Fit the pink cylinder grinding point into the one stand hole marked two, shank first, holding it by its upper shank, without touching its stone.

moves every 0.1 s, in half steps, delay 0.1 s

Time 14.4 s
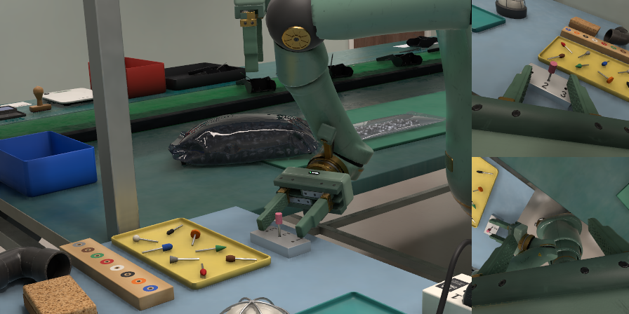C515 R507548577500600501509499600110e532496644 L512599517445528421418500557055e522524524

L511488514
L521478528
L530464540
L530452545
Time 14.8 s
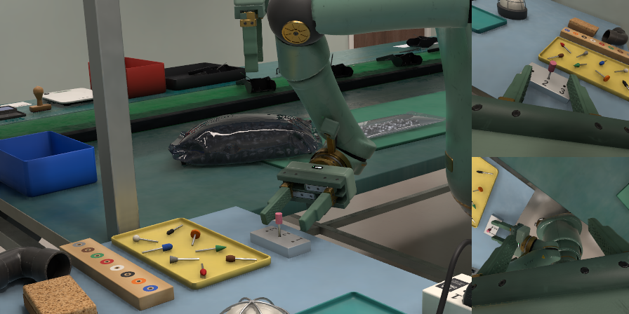C515 R507548577500600501509499600110e532496644 L515596521445528421418500557055e524519531

L530446545500498500500e519452544
L526446537e519452536
L520454526e515458525
L514468517
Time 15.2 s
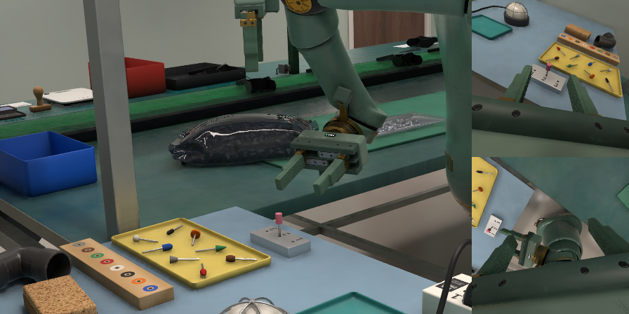C515 R507548577500600501509499600110e532496644 L521584530446528421418500557055e528509538

L506484508
hold
L500498500
hold
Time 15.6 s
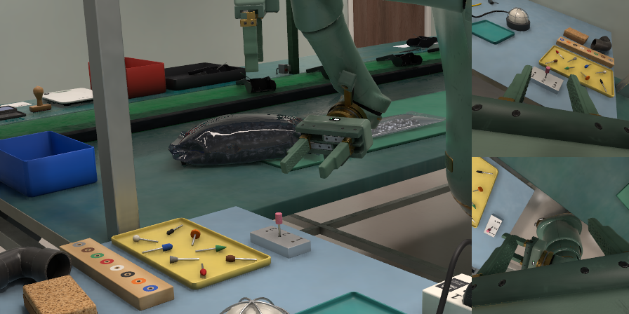C515 R507548577500600501509499600110e532496644 L522581531446528421417500556055e529507540

hold
hold
hold
hold
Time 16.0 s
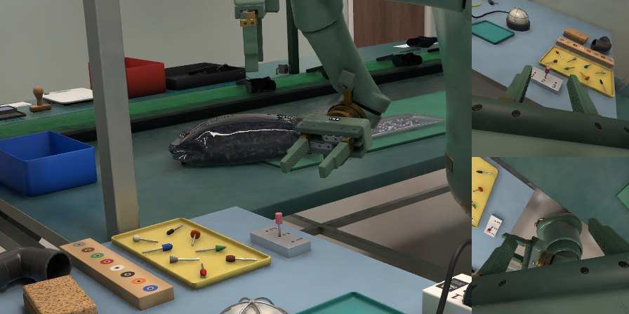C515 R507548577500600501509499600110e532496644 L522581531446528421417500556055e529507540

hold
hold
hold
hold
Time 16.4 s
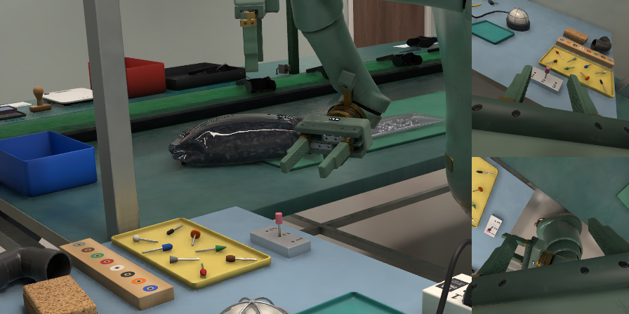C515 R507548577500600501509499600110e532496644 L522581531446528421417500556055e529507540

done
